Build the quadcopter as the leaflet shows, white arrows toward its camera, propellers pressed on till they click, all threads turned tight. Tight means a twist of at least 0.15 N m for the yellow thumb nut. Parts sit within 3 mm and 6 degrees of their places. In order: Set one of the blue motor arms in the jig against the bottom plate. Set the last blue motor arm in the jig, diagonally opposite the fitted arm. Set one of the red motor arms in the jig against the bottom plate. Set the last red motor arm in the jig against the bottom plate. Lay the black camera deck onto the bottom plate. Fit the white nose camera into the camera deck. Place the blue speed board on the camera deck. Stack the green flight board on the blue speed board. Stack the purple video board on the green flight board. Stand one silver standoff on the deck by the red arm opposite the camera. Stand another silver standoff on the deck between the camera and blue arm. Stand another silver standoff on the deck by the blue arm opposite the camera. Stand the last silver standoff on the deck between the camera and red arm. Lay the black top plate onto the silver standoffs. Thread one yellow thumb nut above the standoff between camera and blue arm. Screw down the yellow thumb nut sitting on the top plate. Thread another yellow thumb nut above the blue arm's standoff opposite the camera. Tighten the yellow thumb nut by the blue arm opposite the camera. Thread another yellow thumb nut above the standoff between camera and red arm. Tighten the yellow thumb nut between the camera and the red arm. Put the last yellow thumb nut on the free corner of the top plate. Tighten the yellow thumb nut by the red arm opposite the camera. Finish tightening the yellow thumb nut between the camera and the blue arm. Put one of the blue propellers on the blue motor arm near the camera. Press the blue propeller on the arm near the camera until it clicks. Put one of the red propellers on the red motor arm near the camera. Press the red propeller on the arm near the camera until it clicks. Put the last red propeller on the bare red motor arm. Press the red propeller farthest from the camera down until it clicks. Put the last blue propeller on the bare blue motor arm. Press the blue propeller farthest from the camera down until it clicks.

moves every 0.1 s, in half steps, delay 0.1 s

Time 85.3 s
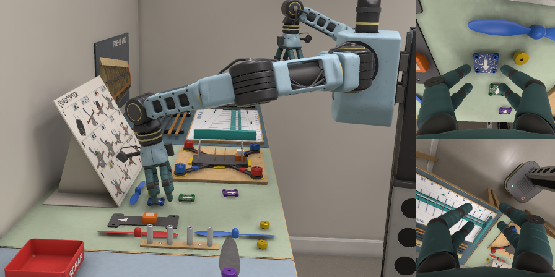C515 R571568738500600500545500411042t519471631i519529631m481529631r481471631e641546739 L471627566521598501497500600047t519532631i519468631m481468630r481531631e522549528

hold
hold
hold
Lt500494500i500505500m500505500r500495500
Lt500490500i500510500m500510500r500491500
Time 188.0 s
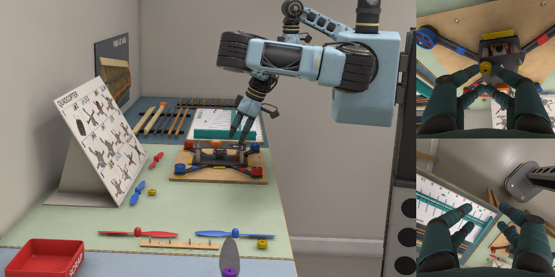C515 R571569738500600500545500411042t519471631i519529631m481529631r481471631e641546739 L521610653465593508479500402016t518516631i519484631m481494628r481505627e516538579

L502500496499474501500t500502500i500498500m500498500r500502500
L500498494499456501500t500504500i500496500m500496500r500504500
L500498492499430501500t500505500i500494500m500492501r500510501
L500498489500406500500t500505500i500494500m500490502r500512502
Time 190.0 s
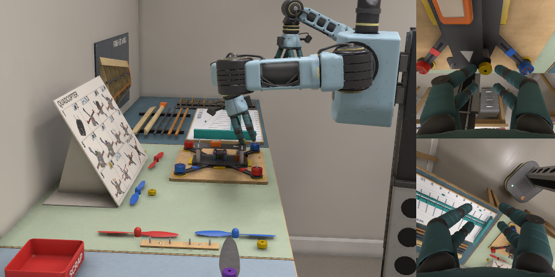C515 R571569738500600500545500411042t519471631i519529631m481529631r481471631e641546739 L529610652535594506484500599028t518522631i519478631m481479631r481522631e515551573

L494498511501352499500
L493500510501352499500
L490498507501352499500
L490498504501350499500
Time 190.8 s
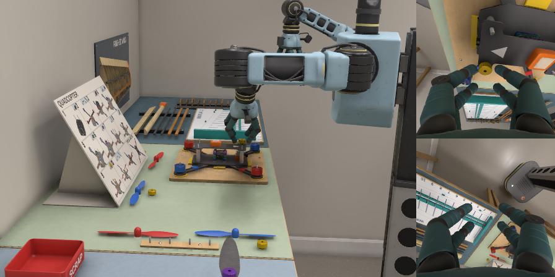C515 R571569738500600500545500411042t519471631i519529631m481529631r481471631e640546739 L524610655490594534404500471028t518522631i519478631m481479631r481522631e513545563

L492498494501398501500
L496498496501444501500
hold
hold
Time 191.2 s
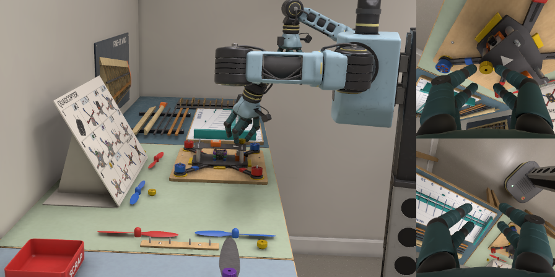C515 R571569738500600500545500411042t519471631i519529631m481529631r481471631e640546739 L522610655475593526427500432028t518522631i519478631m481479631r481522631e514545568

hold
hold
L501498499500504500500t500495500i500506500m500506500r500495500
L503498497500510500500
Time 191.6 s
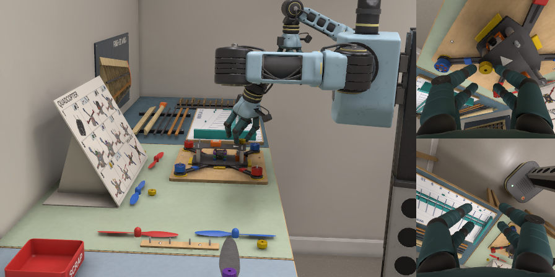C515 R571569738500600500545500411042t519471631i519529631m481529631r481471631e640546739 L522610655476593526426500433023t518520631i519480631m481480631r481520631e514545568

L503498497501524499500t500495500
L506498497501542499500t500499500i500502500m500502500r500499500
L508500500500570500500t500495498i500508497m500508497r500493498
L511500500500596500500t500491496i500515494m500513494r500488495
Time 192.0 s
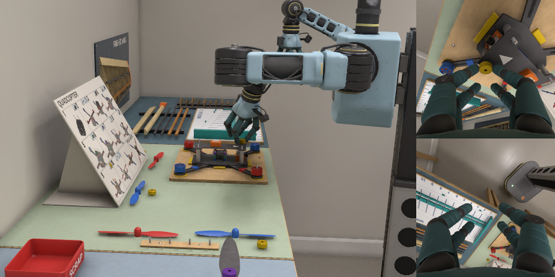C515 R571569738500600500545500411042t519471631i519529631m481529631r481471631e640546739 L523610655482593531414500450019t518518631i519482632m481485631r481517631e513545565

L514500500500620500500t500493497i500513495m500510496r500490496
L516498499501634499500t500493498i500513495m500508497r500492497
L516498496501644499500t500491497i500515494m500505498r500494498
L514498495503648500500t500490496i500517493m500506497r500493497
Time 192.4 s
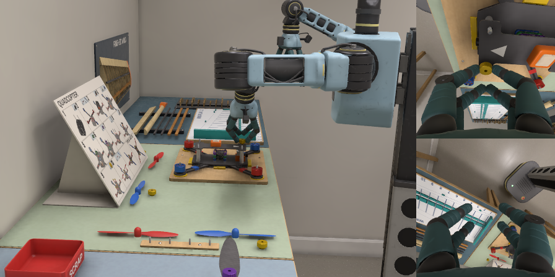C515 R571569738500600500545500411042t519471631i519529631m481529631r481471631e640546739 L526610655507594534402501519016t518516630i519484631m481494627r481507627e513547561

L513498490503650500500t500489496i500518492m500507496r500492496
L512498489503650500500
L510498485501650499500i500519492
L508496485501650499500
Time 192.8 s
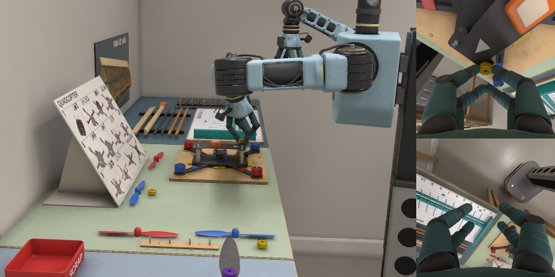C515 R571569738500600500545500411042t519471631i519529631m481529631r481471631e641546739 L528610654531593517450501587015t518516630i519484631m481495627r481507627e514551568

L505498482501650499500
L502498482503650500500e516488581
L498498483503650500500e520486583
L495498483501650501500
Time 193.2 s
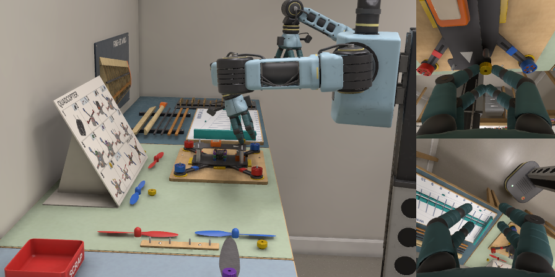C515 R571569738500600500545500411042t519471631i519529631m481529631r481471631e641546739 L529610650534593488533500594015t518516630i519484631m481495627r481507627e516550581

L492496486500650500500
L489498488500650500500
L488498490500650500500
L486498494500650500500
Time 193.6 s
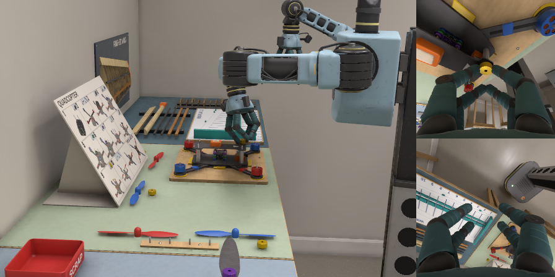C515 R571569738500600500545500411042t519471631i519529631m481529631r481471631e641546739 L527610648513593467593500537015t518516630i519484631m481495627r481507627e520548590

L486496497500648500500
L486498500500648500500
L487498504500648500500
L489498505500648500500
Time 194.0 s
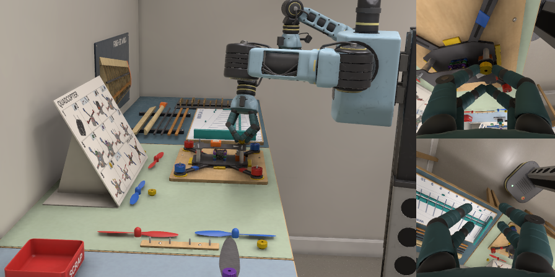C515 R571569738500600500545500411042t519471631i519529631m481529631r481471631e641546739 L523610648483593468589500454015t518516630i519484631m481495627r481507627e520544591

L491498508500648500500
L493498510500650500500
L497498511500650500500
L500496511500642500500
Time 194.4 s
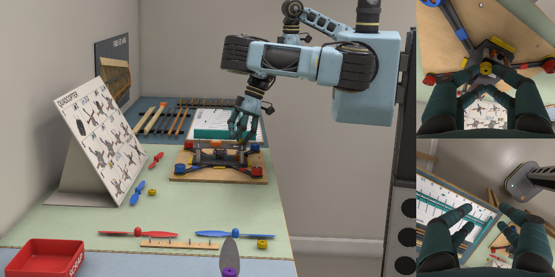C515 R571569738500600500545500411042t519471631i519529631m481529631r481471631e641546739 L521610651465593492523501403015t519516630i519484631m481495627r481507627e517539585

L501498507500600500500
L503496503500554500500
hold
L501498499
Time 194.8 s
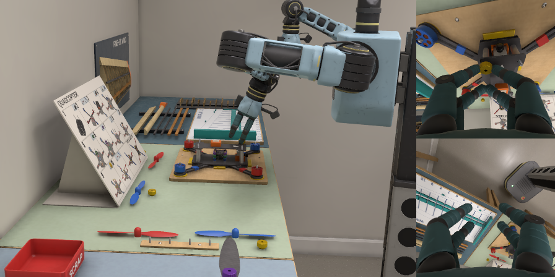C515 R571569738500600500545500411042t519471631i519529631m481529631r481471631e641546739 L521610653465593508479500402015t519516630i519484631m481495627r481507627e516537579

hold
hold
L500498497500496500500t500495498i500509496m500503498r500497498
L502498496500490500500t500501500i500501500m500499500r500499500
L500498494500474500500t500502500i500498500m500498500r500502500
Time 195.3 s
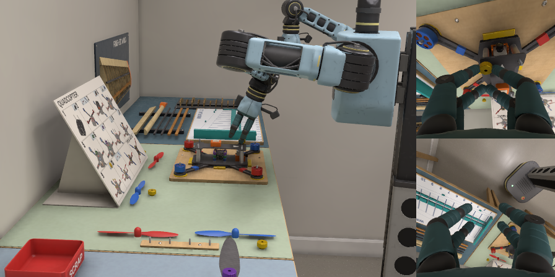C515 R571569738500600500545500411042t519471631i519529631m481529631r481471631e641546739 L521610653465593508480500402016t519517630i519484631m481494627r481507627e516537579

L500498492500456500500t500504500i500496500m500496500r500504500
L502498490500430500500t500504500r500504500
L503498489500406500500t500502500i500497500m500497500
L506498486500382500500m500494501r500506501
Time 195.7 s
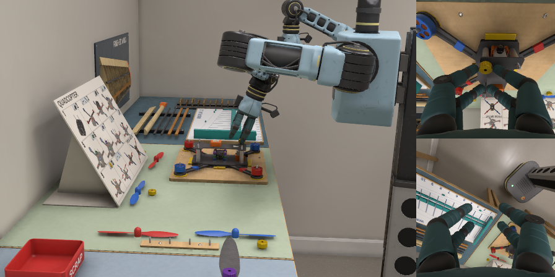C515 R571569738500600500545500411042t519471631i519529631m481529631r481471631e641546739 L521610651464593498508500400024t519521630i519480631m481491627r481510627e517538584

L508498485500366500500m500491503r500508503
L512500486500356500500t500501500i500499500m500491503r500509503
L513498488500354500500t500501501m500492503
L514500489499352501500r500505502
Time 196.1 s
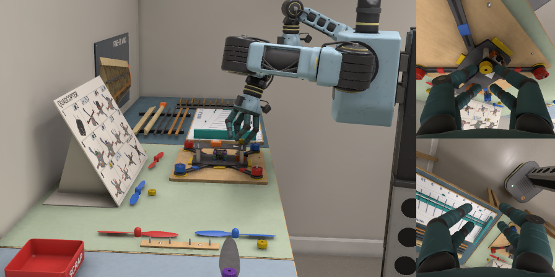C515 R571569738500600500545500411042t519471631i519529631m481529631r481471631e641546739 L523610649476593474575500433026t519521630i519479631m481483629r481518630e520543591

L516498491499352501500r500503501
L517500495499352501500m500498501
L517500498500352500500
L516500502500352500500
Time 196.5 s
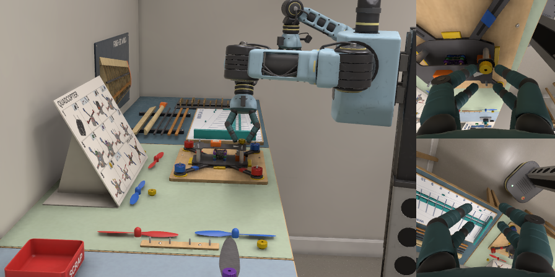C515 R571569738500600500545500411042t519471631i519529631m481529631r481471631e641546739 L526610648505593464599500512027t519522631i519478631m481479631r481521631e520547591

L514500506500352500500
L511498509499352501500
L510498510499352501500
L507498510500350500500
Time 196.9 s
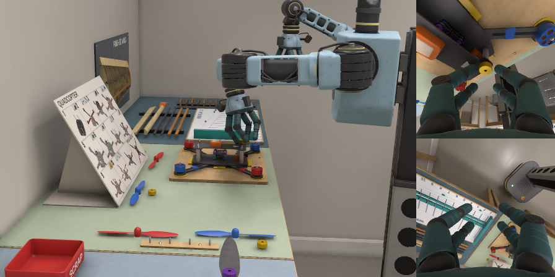C515 R571569738500600500545500411042t519471631i519529631m481529631r481471631e641546739 L528610650529593480556500583027t519522631i519478631m481478631r481522631e517551583

L505500511500350500500
L500500511500350500500
L497498511500350500500
L494498511501352499500e492486430
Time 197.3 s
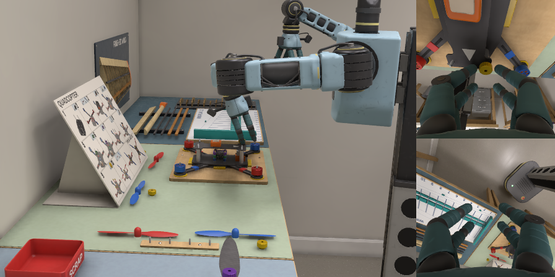C515 R571569738500600500545500411042t519471631i519529631m481529631r481471631e641546739 L529610653534594509474500596027t519522631i519478631m481478631r481522631e514552570

L493498510501352499500e495478445
L490498507501352499500
L490498504501350499500
L487498501501350499500
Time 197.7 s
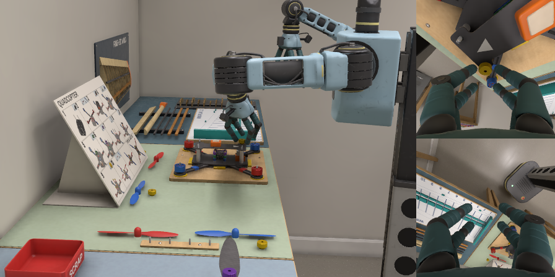C515 R571569738500600500545500411042t519471631i519529631m481529631r481471631e641546739 L527610655515594531410500544027t519522631i519478631m481478631r481522631e513547562

L487498498501350499500
L487498495501350499500
L489498494503358500500
L492498494503398500500
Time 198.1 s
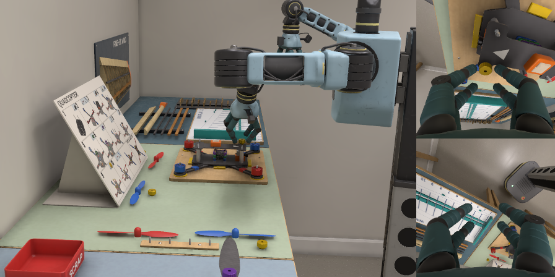C515 R571569738500600500545500411042t519471631i519529631m481529631r481471631e641546739 L524610655486594532408500461027t519522631i519478631m481478631r481522631e513545565

L496498496501444501500
L499498496501478501500
hold
hold
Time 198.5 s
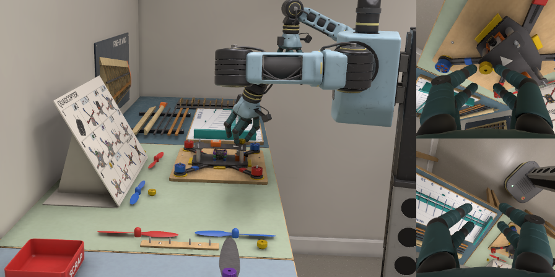C515 R571569738500600500545500411042t519471631i519529631m481529631r481471631e641546739 L522610655476593526427500432027t519522631i519478631m481478631r481522631e514546568

hold
hold
L501500499500504500500t500494500i500505500m500505500r500495500
L503500500500512500500
L503498500500526500500t500494500i500505500m500505500
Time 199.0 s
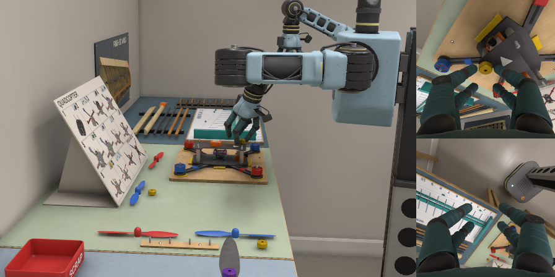C515 R571569738500600500545500411042t519471631i519529631m481529631r481471631e641546739 L523610655476593527425500433020t519518631i519481631m481481631r481519631e514546568

L506498500500544500500t500498500i500502500m500502500e499496484
L507498502500570500500t500494498i500507498m500507498r500494498
L511500503500594500500t500490496i500515494m500514494r500487495
L514500500500618500500t500486494i500520491m500518492r500482492
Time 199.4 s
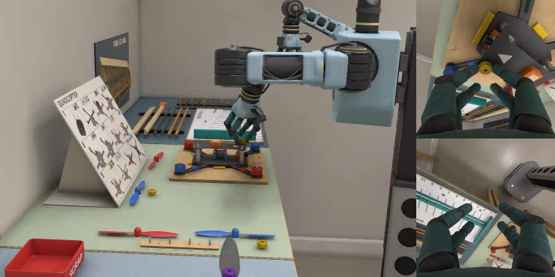C515 R571569738500600500545500411042t519471631i519529631m481529631r481471631e641546739 L524610655487594533407500463017t519516631i519483631m481488630r481513630e513545564

L516498499501634499500r500486494
L516498496501644499500t500486495i500520492m500509496r500491496
L516498493501648499500
L516498491503650500500
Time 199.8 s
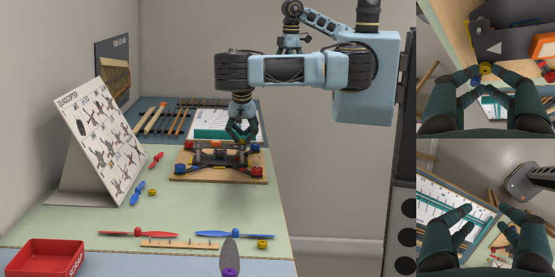C515 R571569738500600500545500411042t519471631i519529631m481529631r481471631e641546739 L527610655518594530413501549015t519515631i519483631m481494627r481506627e513548562

L513498488503650500500
L512498486501650499500t500489495i500519492m500506497r500493497
L509498483501650499500t500490496i500518493m500505498r500495498
L505498482501650499500i500517493m500504498
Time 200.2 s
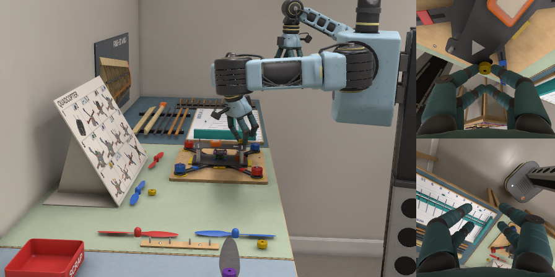C515 R571569738500600500545500411042t519471631i519529631m481529631r481471631e641546739 L529610653534593510469501595015t519515631i519483631m481494627r481506627e514551571

L502498482503650500500
L498498483503650500500r500495498
L493498484501650501500
L492498486500650500500m500505498
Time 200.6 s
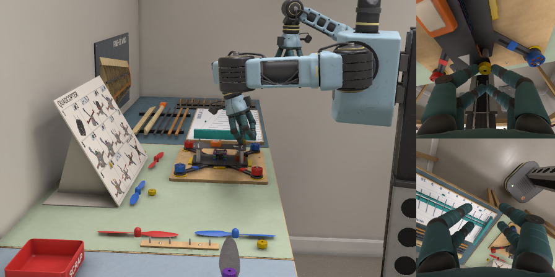C515 R571569738500600500545500411042t519471631i519529631m481529631r481471631e641545739 L529610650530593481552500585016t519515631i519483631m481494627r481506627e517551584

L489498488500650500500
L486498491500650500500
L486498494500650500500
L486498497500648500500
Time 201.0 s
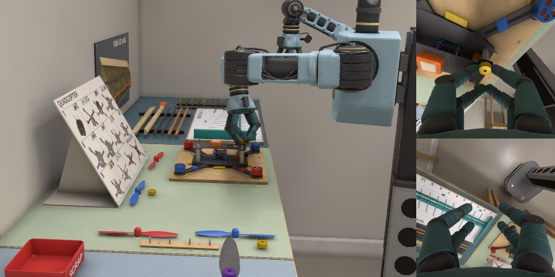C515 R571569738500600500545500411042t519471631i519529631m481529631r481471631e641545739 L526610648506593465599500516016t519515631i519483631m481494627r481507627e520548591

L486498500500648500500
L486498502500648500500i501518493
L487496507500648500500
L490498510500648500500
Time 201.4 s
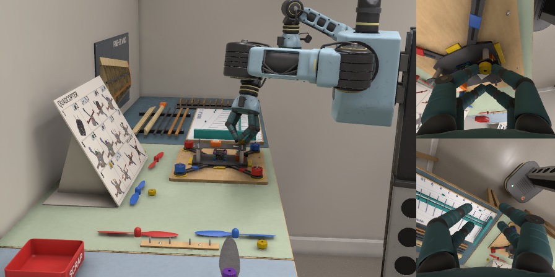C515 R571569738500600500545500411042t519471631i519529631m481529631r481471631e641545739 L522610649474593475569500428016t519516631i519484631m481494627r481507627e520543590

L494498511500648500500
L495498513500650500500
L500498511500642500500
L503498509500602500500
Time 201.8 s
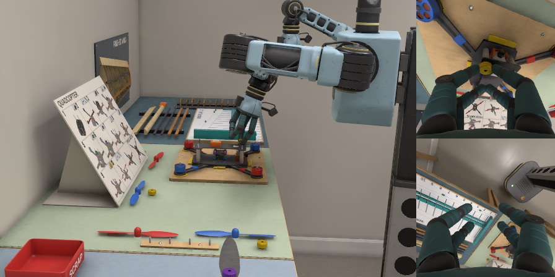C515 R571569738500600500545500411042t519471631i519529631m481529631r481471631e641545739 L521610652464593500502500400016t519516631i519484631m481494627r481507627e517538582

hold
L503498500
hold
hold
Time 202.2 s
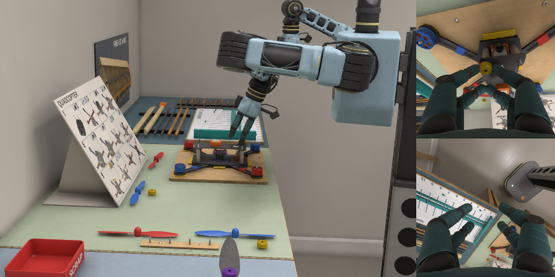C515 R571569738500600500545500411042t519471631i519529631m481529631r481471631e641546739 L521610653465593508479500402016t519516631i519484631m481494627r481507627e516537579

hold
L501498499500496500500t500494498i501509497m500503499r500497499
L502498496500490500500t500501500i500501500m500499500r500499500
L502498496500474500500t500502500i500498500m500498500r500502500
L502498493500456500500t500504500i500496500m500496500r500504500
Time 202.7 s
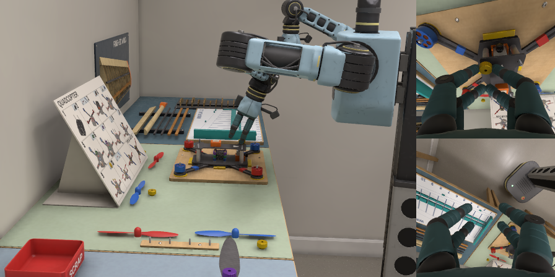C515 R571569738500600500545500411042t519471631i519529631m481529631r481471631e641545739 L521610653464593506484500401019t519518631i519482631m481493628r481507628e516538580

L502498490500430500500t500505500i500495499m500491501r500509501
L503498489500406500500t500505500i500495499m500489502r500511502
L505498485500382500500t499502500i500498500m500490503r500510503
L508500485500366500500m500493502r500507502
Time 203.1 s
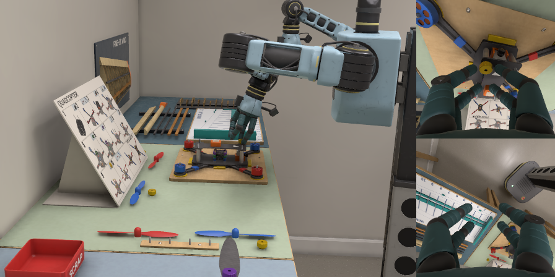C515 R571569738500600500545500411042t519471631i519529631m481529631r481471631e641545739 L521610651466593489532500405029t519523631i519478631m481483629r481517629e518540586

L510500485500356500500m500495502r500505502
L513498488500352500500r500503501
L514498489499352501500
L517498492499352501500
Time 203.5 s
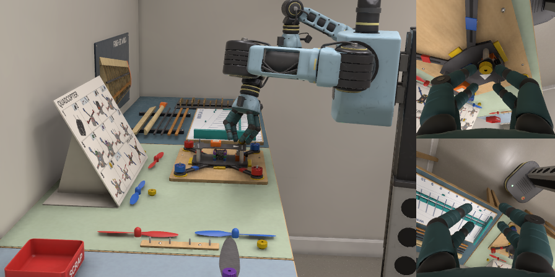C515 R571569738500600500545500411042t519471631i519529631m481529631r481471631e641545739 L524610648486594468592500460028t518522631i519478631m481479631r481521631e520544591

L517500495499352501500
L517500498499352501500
L516500502500352500500
L514498506500352500500
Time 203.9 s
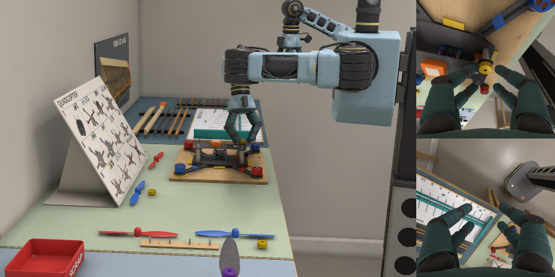C515 R571569738500600500545500411042t519471631i519529631m481529631r481471631e641545739 L527610648515593468590500543028t518522631i519478631m481479631r481521631e520549590

L511498509500352500500
L510498510499352501500
L507498510500350500500
L505500511500350500500e481504422
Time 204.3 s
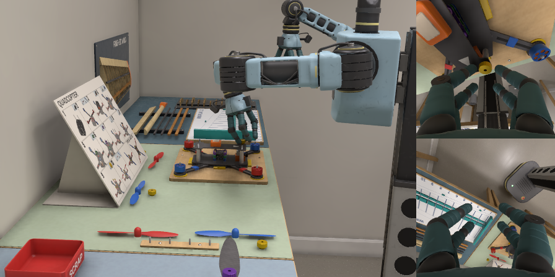C515 R571569738500600500545500411042t519471631i519529631m481529631r481471631e641546739 L529610651534594490527500596028t518522631i519478631m481479631r481521631e516552580

L501498513500350500500e484494422
L497498511499352499500
L494498511501352499500
L491498508501352499500
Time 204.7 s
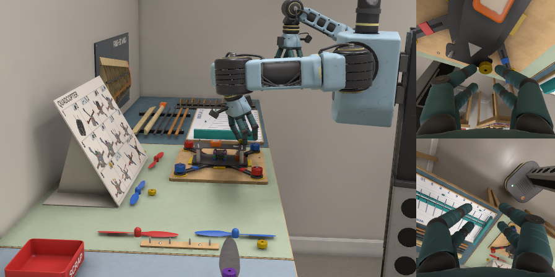C515 R571569738500600500545500411042t519471631i519529631m481529631r481471631e641546739 L528610654529594519445500583028t518522631i519478631m481479631r481522631e514550567

L490498507501350499500
L490498504501350499500
L487498501501350499500
L487498498501352499500
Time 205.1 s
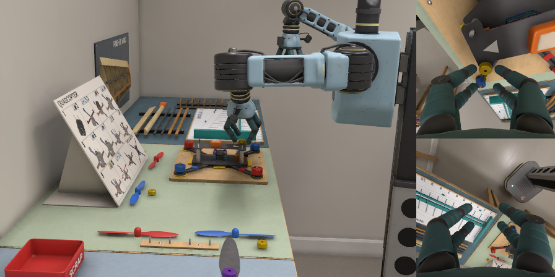C515 R571569738500600500545500411042t519471631i519529631m481529631r481471631e641546739 L526610656504594535401500513028t518522631i519478631m481479631r481522631e513546562

L487498495501350499500
L489498494503358500500
L492498494503396500500
hold
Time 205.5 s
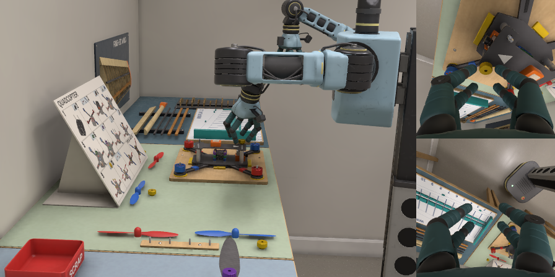C515 R571569738500600500545500411042t519471631i519529631m481529631r481471631e641546739 L523610655479594528421500439028t518522631i519478631m481479631r481522631e514545567

hold
L500500497500494500500
hold
hold
